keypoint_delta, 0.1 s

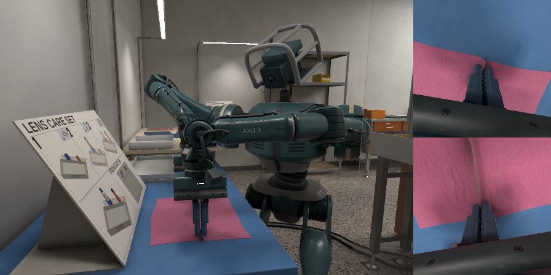R -42 279 719, 1 100 -6, -99 0 -12, 2. L -15 279 509, 2 100 -9, -99 0 -13, 3. Base. Camera 296, 0 15 99, 100 1 0

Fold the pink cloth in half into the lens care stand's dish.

R500488500496500500504500501 L500487500505500501496500499 B500500500
